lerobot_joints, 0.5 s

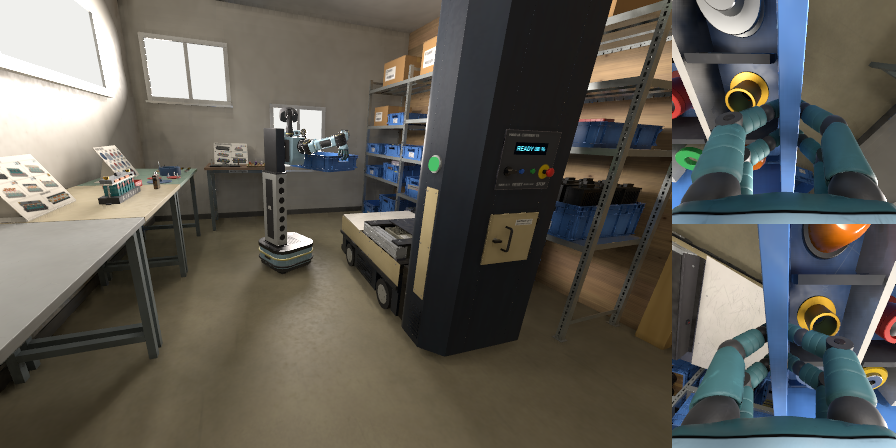R joints 121 65 -105 108 107 -99 -47, 440 -289 1015, -1 -1 -100, 0 100 -1, 0, tips 20 -9 132, 19 3 125, -19 2 125, -19 -10 131. L joints 117 65 -100 107 -75 100 133, 442 287 1015, -2 0 -100, 1 100 0, 0, tips 18 9 133, 19 -3 126, -19 -3 126, -19 9 132. Torso joints 631. Base. Camera -1439 -2082 1220, 68 67 -30, 71 -70 3
{"right_j1.pos": 121.2, "right_j2.pos": 64.5, "right_j3.pos": -105.2, "right_j4.pos": 108.2, "right_j5.pos": 106.5, "right_j6.pos": -98.9, "right_j7.pos": -47.0, "right_grip.pos": 0, "right_thumb_x.pos": 19.5, "right_thumb_y.pos": -9.2, "right_thumb_z.pos": 131.5, "right_index_x.pos": 18.6, "right_index_y.pos": 2.8, "right_index_z.pos": 125.3, "right_middle_x.pos": -18.6, "right_middle_y.pos": 2.4, "right_middle_z.pos": 124.9, "right_ring_x.pos": -18.6, "right_ring_y.pos": -9.6, "right_ring_z.pos": 131.5, "left_j1.pos": 117.0, "left_j2.pos": 64.6, "left_j3.pos": -100.4, "left_j4.pos": 107.5, "left_j5.pos": -74.6, "left_j6.pos": 100.4, "left_j7.pos": 132.6, "left_grip.pos": 0, "left_thumb_x.pos": 18.5, "left_thumb_y.pos": 8.5, "left_thumb_z.pos": 132.6, "left_index_x.pos": 18.6, "left_index_y.pos": -3.1, "left_index_z.pos": 126.0, "left_middle_x.pos": -18.6, "left_middle_y.pos": -2.5, "left_middle_z.pos": 125.8, "left_ring_x.pos": -18.6, "left_ring_y.pos": 9.4, "left_ring_z.pos": 132.2, "t1.pos": 630.8, "forward.pos": 0.0, "left.pos": 0.0, "turn_left.pos": 0.0}

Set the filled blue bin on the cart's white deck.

{"right_j1.pos": 122.1, "right_j2.pos": 64.8, "right_j3.pos": -104.6, "right_j4.pos": 108.5, "right_j5.pos": 107.0, "right_j6.pos": -99.8, "right_j7.pos": -46.6, "right_grip.pos": 0, "right_thumb_x.pos": 19.4, "right_thumb_y.pos": 1.8, "right_thumb_z.pos": 127.0, "right_index_x.pos": 18.6, "right_index_y.pos": -11.9, "right_index_z.pos": 114.6, "right_middle_x.pos": -18.6, "right_middle_y.pos": -11.9, "right_middle_z.pos": 114.4, "right_ring_x.pos": -18.6, "right_ring_y.pos": 0.4, "right_ring_z.pos": 127.0, "left_j1.pos": 117.8, "left_j2.pos": 64.6, "left_j3.pos": -99.8, "left_j4.pos": 107.6, "left_j5.pos": -73.9, "left_j6.pos": 101.4, "left_j7.pos": 133.1, "left_grip.pos": 0, "left_thumb_x.pos": 18.5, "left_thumb_y.pos": -3.2, "left_thumb_z.pos": 127.9, "left_index_x.pos": 18.6, "left_index_y.pos": 12.3, "left_index_z.pos": 114.9, "left_middle_x.pos": -18.6, "left_middle_y.pos": 13.0, "left_middle_z.pos": 115.1, "left_ring_x.pos": -18.6, "left_ring_y.pos": -1.0, "left_ring_z.pos": 127.7, "t1.pos": 632.7, "forward.pos": 82.4, "left.pos": 115.5, "turn_left.pos": -13.5}
